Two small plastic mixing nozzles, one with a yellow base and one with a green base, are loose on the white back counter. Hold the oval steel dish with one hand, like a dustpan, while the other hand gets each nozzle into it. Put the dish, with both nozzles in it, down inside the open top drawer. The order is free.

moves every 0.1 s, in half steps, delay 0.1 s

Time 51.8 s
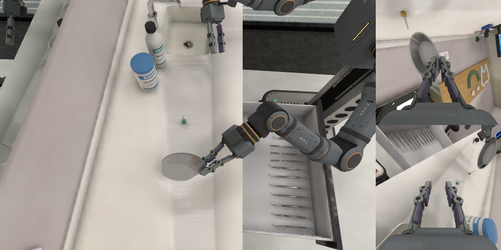C568 R520666393515557419430448451035e589661446 L505657282424544452545482413008e614678294

L532518553543500478500
L532520553543500478500
L533520552543500478500
L533520552543500478500
L532522553543500478500
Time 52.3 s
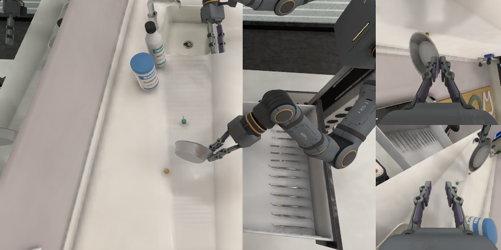C568 R520666393515557419430448451035e589661446 L512662293434569470544503410008e609675296

L530522555543498478500
L531522556543498478500
L529522557543498478500
L528522558543498478500
L526522559543498478500
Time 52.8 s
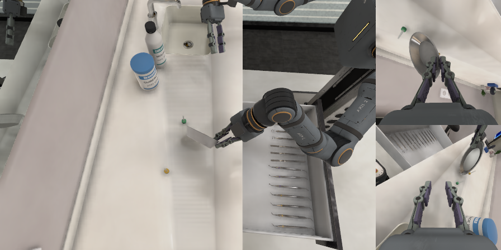C568 R520666393515557419430448451035e589661446 L518667305448585494548523415008e606674298

L524524560543498478500
L522524562544498479500
L521524563544498479500
L520526565544498479500
L518526566543498478500
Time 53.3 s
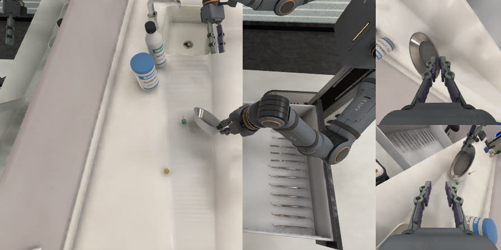C568 R520666393515557419430448451035e588661446 L522673318463590522554540426008e605675299

L517528568543498478500
L513528570543498478500
L512528571543498478500
L512530571543498478500
R506500501 L510530572543498478500
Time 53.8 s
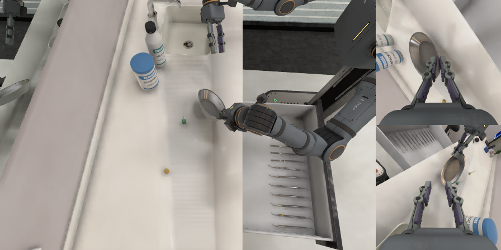C568 R520666393515557419430448451035e588661446 L525680333478584550563551442008e604678303

R509508499500498500500 L510530572541496479500
R515522498503496501500 L508530573541496479500
R524538497504494500500 L507530571541496479500
R530548495506494498500 L507528567539498480500
R529548493506494498500 L507520552531498485500
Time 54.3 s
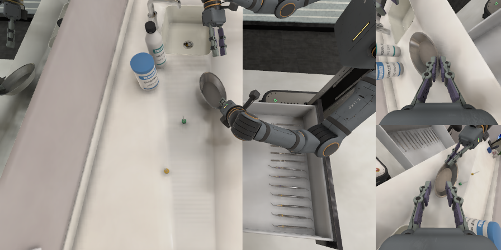C568 R523672392517558421432449448035e590666445 L526687348489567573574555460008e605685308

R525538494503494498500 L507512538522498491500
R517522496 L505504523
R510510501502498499500 L504500510506500498500
L502498503
hold
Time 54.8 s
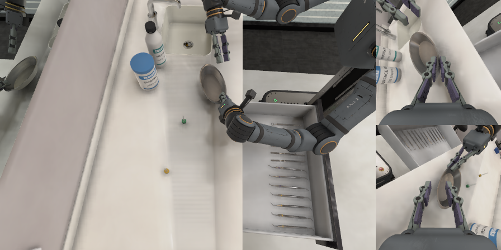C568 R526677391519560422432451445035e592669443 L526689353492560580576555467008e606687310

hold
R496510498
R489524493499500498500
R481542488
R476552484499500498500
R479552485
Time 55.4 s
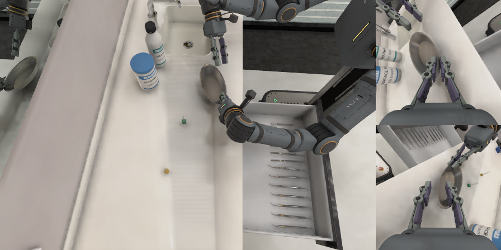C568 R523683390520559422432451445035e591666443 L526689353491560579576555466008e606687310

R485540488
R493522493
R499508498
hold
R504498502498500501466
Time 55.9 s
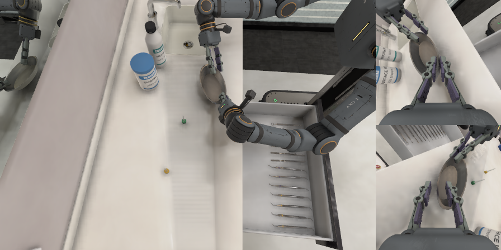C568 R520689387521559422432451445035e589662443 L526689353492560579576555466008e606687310

hold
hold
hold
hold
hold
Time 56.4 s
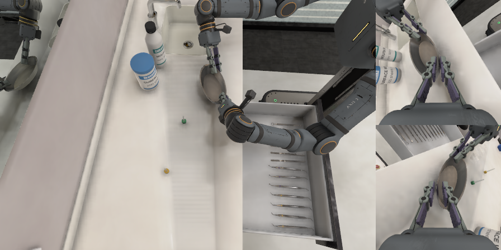C568 R520689387521559422432451445006e589662444 L526689353492560579576555466008e606687310

hold
hold
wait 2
L503498501500500500522
hold
hold
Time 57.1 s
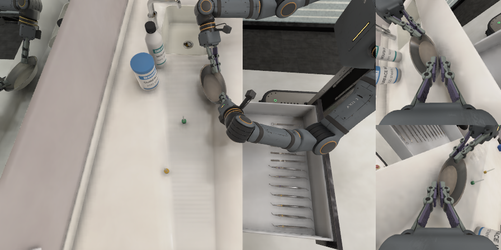C568 R520690387521559422432451445005e589662444 L526689353492560579576555466010e606687310

hold
hold
hold
L507490500
L515478498
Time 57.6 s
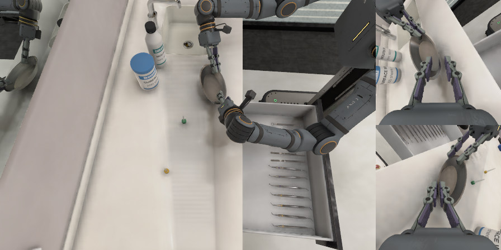C568 R520690387521559422432451445005e589662444 L526689353492560580576555466030e606687310

L525458491499498498500
L533434481501496497500
L521434473504488491500
L491452468506478484500
L461480465509468477514
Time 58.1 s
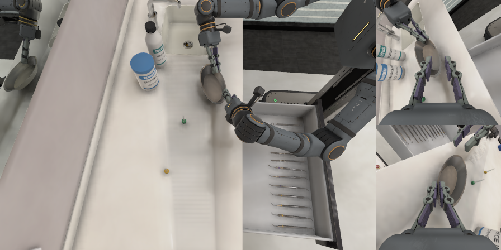C568 R520689387521559422432451445005e589662444 L530678348489560580581552472030e608682303

R504498502500500500500 L441496466509464473500
R504498502 L435506468509462473500
L435506468509462473500
L435508468509462473500
L434508466509462473500
